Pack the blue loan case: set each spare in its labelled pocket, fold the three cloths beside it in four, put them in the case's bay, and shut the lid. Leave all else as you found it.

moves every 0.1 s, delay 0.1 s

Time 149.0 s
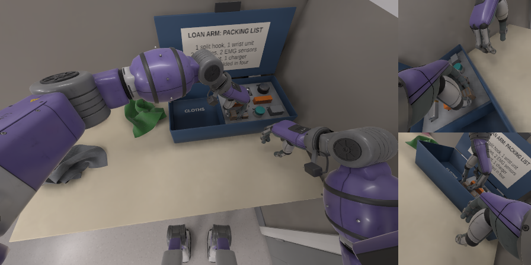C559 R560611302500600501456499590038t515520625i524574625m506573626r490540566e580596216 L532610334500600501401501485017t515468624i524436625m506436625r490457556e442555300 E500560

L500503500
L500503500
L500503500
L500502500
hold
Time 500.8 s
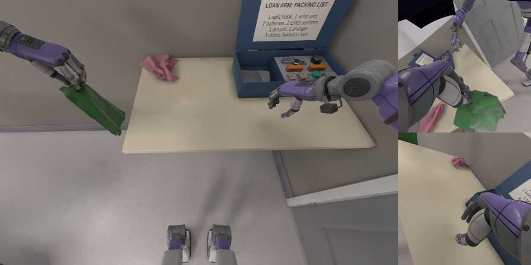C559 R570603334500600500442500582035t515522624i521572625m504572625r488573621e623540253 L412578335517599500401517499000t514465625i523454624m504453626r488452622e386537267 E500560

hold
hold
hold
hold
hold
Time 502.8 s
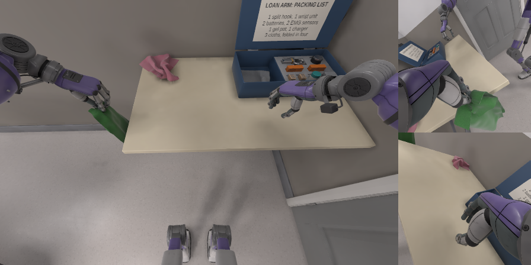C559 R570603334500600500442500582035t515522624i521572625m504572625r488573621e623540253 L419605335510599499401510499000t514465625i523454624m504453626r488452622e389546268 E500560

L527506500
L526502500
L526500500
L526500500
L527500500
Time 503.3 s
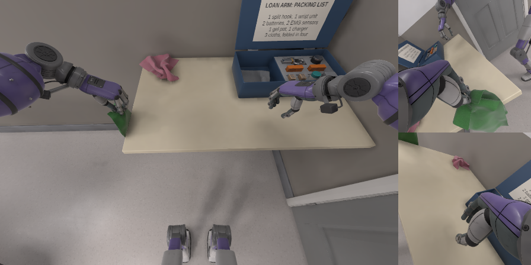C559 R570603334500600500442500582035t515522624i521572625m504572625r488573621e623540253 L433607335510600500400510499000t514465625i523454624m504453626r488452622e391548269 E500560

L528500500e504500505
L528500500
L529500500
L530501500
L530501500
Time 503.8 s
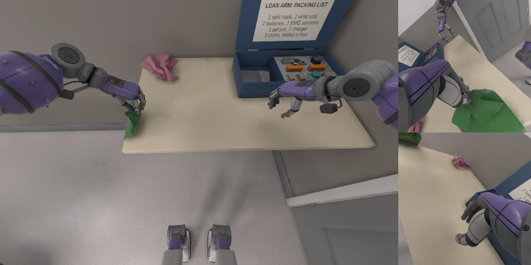C559 R570604334500600500442500582035t515522624i521572625m504572625r488573621e623540253 L449608336510599500401510500000t514465625i523454624m504453626r488452622e394550273 E500560

L532500500
L532500500
L533500500e510501511
L533500500
L534499500
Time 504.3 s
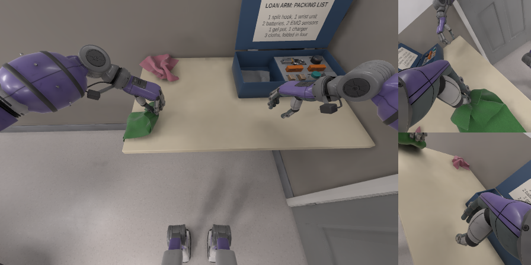C559 R570603334500600500442500582035t515522624i521572625m504572625r488573621e623540253 L466608336510599500401510499000t514465625i523454624m504453626r488452622e399551279 E500560

L536500500
L534500500
L532500500
L525500500
L518500500e509499508
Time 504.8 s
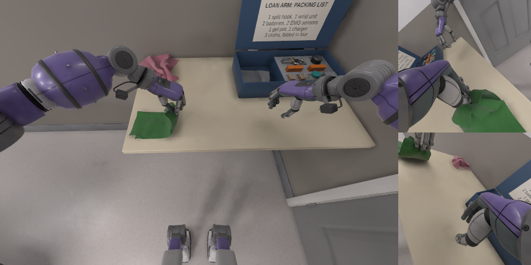C559 R570603334500600500442500582035t515522624i521572625m504572625r488573621e623540253 L484608336510599500401510500000t514465625i523454624m504453626r488452622e407554285 E500560

L510500500
hold
hold
hold
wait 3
L503501500500500503500
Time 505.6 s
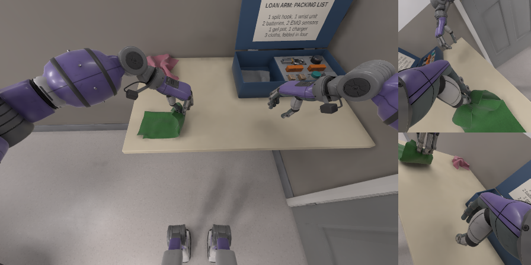C559 R570603334500600500442500582035t515522624i521572625m504572625r488573621e623540253 L487608336510599500401510499000t514465625i523454624m504453626r488452622e408553286 E500560

L507503500500500506500
L510504500500500510500
L511506500500500513500
L513507500500500514500
L514509500500500515500
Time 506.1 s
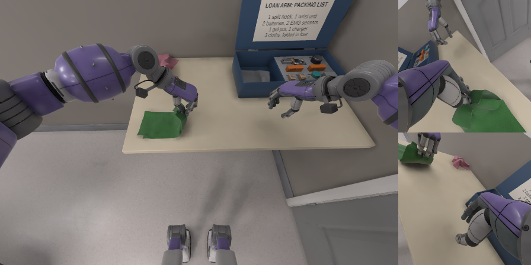C559 R570603334500600500442500582035t515522624i521572625m504572625r488573621e623540253 L491610336494600499400494499000t514465625i523454624m504453626r488452622e416550292 E500560

L514509500500500516500
L513509500500500516500
L512510500500500515500
L512510499500500515500
L511511500500500516500
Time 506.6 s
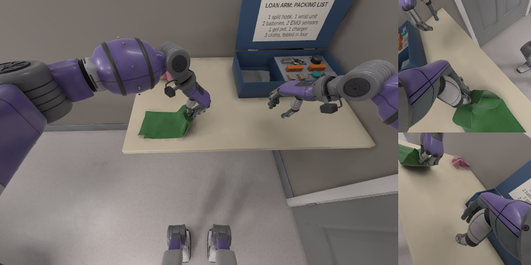C559 R570603334500600500442500582035t515522624i521572625m504572625r488573621e623540253 L497615336466594499406466499000t514465625i523454624m504453626r488452622e432548300 E500560

L511511500500500516500e535494510
L510511500501500515500
L508510500501500513500
L506509500500500510500
L504506500500500508500
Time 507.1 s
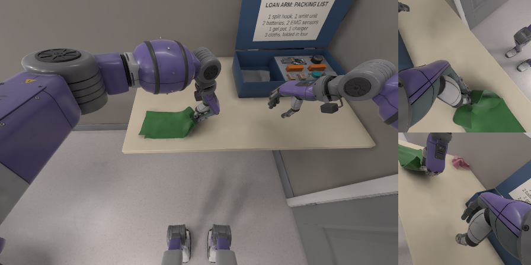C559 R570603334500600500442500582035t515522624i521572625m504572625r488573621e623540253 L501620336443582499418443499000t514465625i523454624m504453626r488452622e449547303 E500560

L503504499
hold
hold
hold
L502498500t502483494i497506498m500503498r499498500
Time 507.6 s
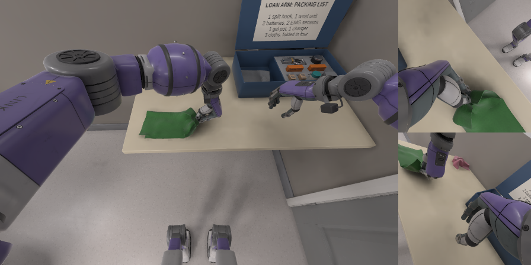C559 R570603334500600500442500582035t515522624i521572625m504572625r488573621e623540253 L501621336438579499421438499000t514465625i523454624m504453626r488452622e452547303 E500560

L506495500t501497498i499493501m499489500r499489501
L510493500500500498500t501513499i500477502m499476500r499477502
L513492500500500496500t501520500i500474501m500474501r500470501
L516492500500500494500t501520501i499479500m500484500r501481499
L517492500500500492500t500510500i499487499m500490499r501491498
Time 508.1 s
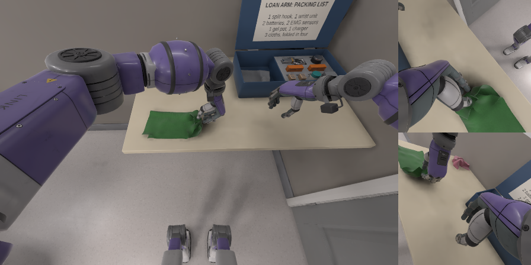C559 R570603334500600500442500582035t515522624i521572625m504572625r488573621e623540253 L506618336441581499419441499033t515478624i522431626m504429626r487427624e453546304 E500560

L512491500500500491500
L506490501500500491500
L501488502500500489500
L498487503500500488500
L494486504500500487500
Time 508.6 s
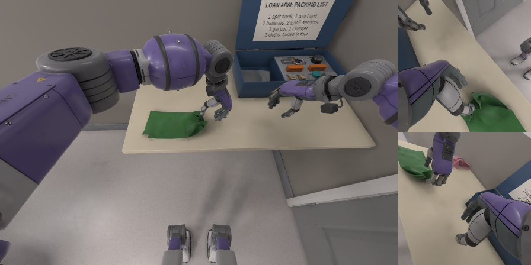C559 R570603334500600500442500582035t515522624i521572625m504572625r488573621e623540253 L511613336457590499410457499046t515484624i521422625m504422625r488422622e446546303 E500560

L492486505500500487500e473498496
L489485507500500487500
L488485507500500489500
L487489506500500491500
L489491505500500493500
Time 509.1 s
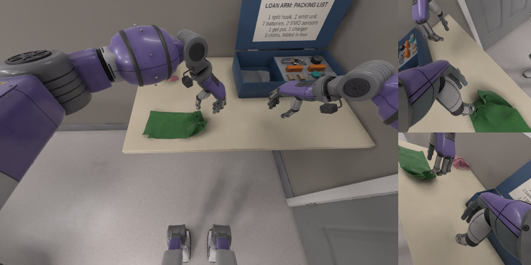C559 R570604334500600500442500582035t515522624i521572625m504572625r488573621e623540253 L507606339478597500403478499046t515484624i521422625m504422625r488422622e433546301 E500560

L494495502
hold
hold
hold
hold
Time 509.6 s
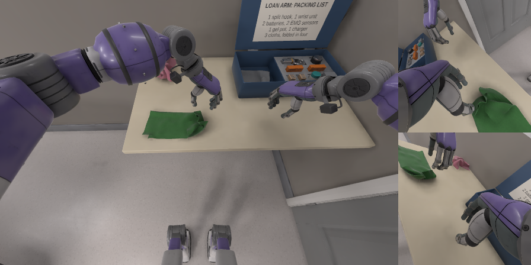C559 R570603334500600500442500582035t515522624i521572625m504572625r488573621e623540253 L505604340482598500402482499046t515484624i521422625m504422625r488422622e430546300 E500560

hold
hold
L501500500
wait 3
B500502500
B501507500
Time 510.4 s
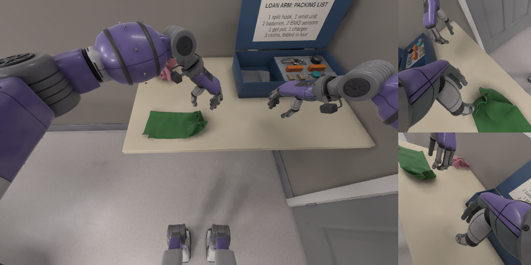C559 R570604334500600500442500582035t515522624i521572625m504572625r488573621e623540253 L505604340482598500402482499046t515484624i521422625m504422625r488422622e430546300 E500560

B503514500
B504522500
B505528500
B505532500
B505532500
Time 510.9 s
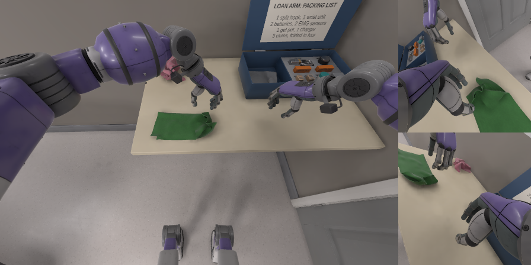C559 R570603334500600500442500582035t515522624i521572625m504572625r488573621e623540253 L505604340482598500402482499046t515484624i521422625m504422625r488422622e431546300 E500560

B505533500
B505530500
B504526500
B503520500
B502514500
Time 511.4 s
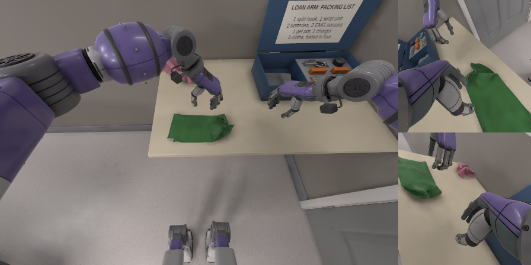C559 R570603334500600500442500582035t515522624i521572625m504572625r488573621e623540253 L505604340482598500402482499046t515484624i521422625m504422625r488422622e431546300 E500560

hold
hold
hold
hold
hold
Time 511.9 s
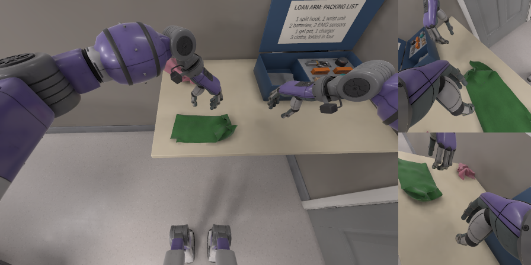C559 R570604334500600500442500582035t515522624i521572625m504572625r488573621e623540253 L505604340482598500402482499046t515484624i521422625m504422625r488422622e430546300 E500560

hold
hold
hold
R496500498500497500500t500495500i500505500m500505500r500504500 L500501500500500499500t500501500i500499500m500499500r500499500
R490501495500494500500 L501503501500500498500
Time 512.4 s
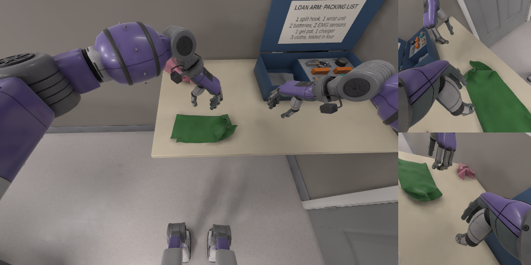C559 R569603334500600500441500581037t515521624i521573625m504573625r487574621e623540253 L505605340482598500402482499046t515484624i521422625m504422625r488422622e430547300 E500560

R485502493501490499500 L502504502500501497500
R481502491501487499500 L502505502500501496500
R477503490501486500500 L502507502500501496500
R474504490501485500500 L502508502500501496500
R473505490500485499500 L502508502500501495500
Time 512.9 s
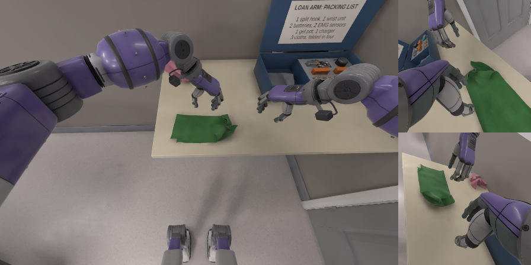C559 R559605329500600502424499565045t515517624i521577625m504577625r487577621e621542256 L506608341489599500401489501048t515484624i521422625m504421625r487422622e431550299 E500560

R473505491500484499500 L501508502500501495500
R471505491501484499500 L501509501500501495500
R471505492501484500500 L501509501500500495500
R470506493501484500500 L501510501500500496500
R469506493501484499500 L501510501500501496500
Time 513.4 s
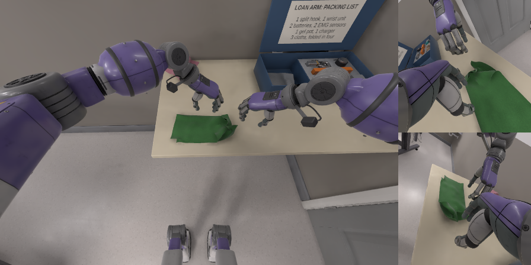C559 R544608324501600504408499540045t515517624i521577625m504577625r487577621e617548263 L507612342498600500400498502048t515484624i521422625m504421625r487422622e430555297 E500560

R469506494501485499500e486509519 L501510500500501497500
R468506494501486500500e485509520 L501511499
R464507495501488500500e482512520 L501511500500500499500
R458508494500490500500e478515522 L501512500
R456508496501491501500e475515522 L500511500500500499500
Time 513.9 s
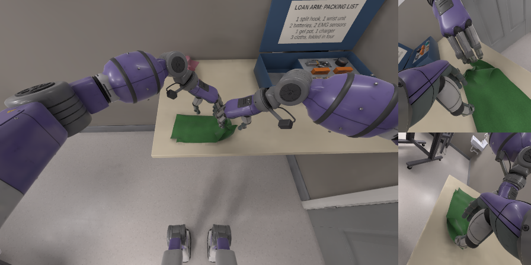C559 R525611321501600506401500517045t515517624i521577625m504577625r487577621e607554274 L508618342501600500400501503048t515484624i521422625m504421625r487422622e431558296 E500560

R458509496501491501500 L500512499
R467510497501492501500 L500511500
R478513497501493501500 L500511500
R489520498500495501500 L500510500
R497525499 L500510500
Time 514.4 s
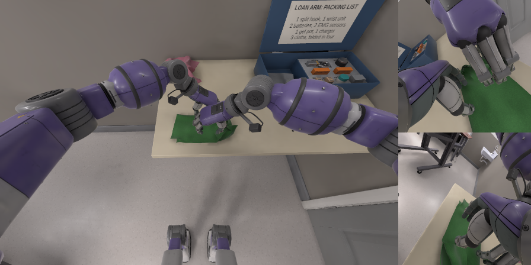C559 R509619319499600507400498503045t515517624i521577625m504577625r487577621e597561280 L508624342502600500400502503048t515484624i521422625m504421625r487422622e433561295 E500560

R500524500 L501508500
R501521500 L501506500
R500512500
R500504500
hold
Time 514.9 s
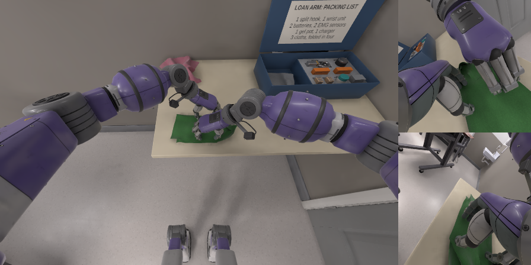C559 R509627320498600507400498503045t515517624i521577625m504577625r487577621e595565279 L508627342502600500400502503048t515484624i521422625m504421625r487422622e434563294 E500560

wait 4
R500499501
hold
hold
hold
R500501500 L500501500
R500503500 L500503500
R500504500 L500504500
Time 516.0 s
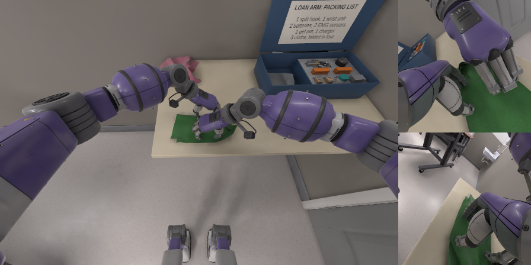C559 R509627320498600507400498503045t515517624i521577625m504577625r487577621e595565279 L508627342502600500400502503048t515484624i521422625m504421625r487422622e434563294 E500560

R500505500 L500504500
R500504500 L500504500
R500505500 L500505500
R501505500500500500500
R501505500t500501501
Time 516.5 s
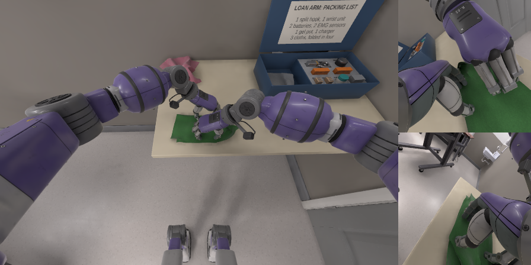C559 R509628320498600507400498503046t515516624i521577625m504577625r487577621e594565280 L508628342502600500400502503048t515485624i521422625m504422625r487422622e435563295 E500560

hold
Ri500500501 Lt500500501
L499505500i499500500
Rt500505500i500495500m500496500r500495500 Lt500495500i500505500m500505500r500505500
R501505500i500494500 L499505500t500495500
R501504500i500494500m500496501r500495500 Lr500505500
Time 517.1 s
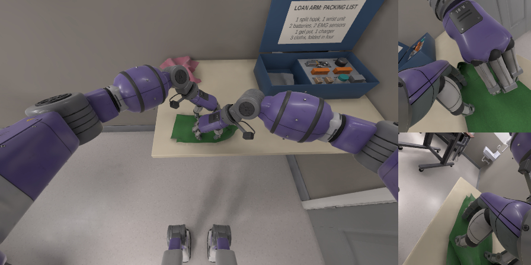C559 R509628320499600507400499503041t515517625i521574626m504574625r487573621e595565280 L508628343501600500400501503044t515484624i521425625m504425625r488425622e435563295 E500560

Rt500505500i500494500m500496500r500495500 L500504500t500495500i500505500m500504500r500506500
Rt500505500i500494500m500495500r500495500 Lm500504500r500506500
Rt500505500i500494500m500494500r500495500 Lt500495500i500505500m500504500r500506500
Rt500506500i500494500m500495500r500495500 Lt500495500i500505500m500504500r500506500
Rt501506500i500493500m500495500r500495500 Lt500495500i500505500m500504500r500506500
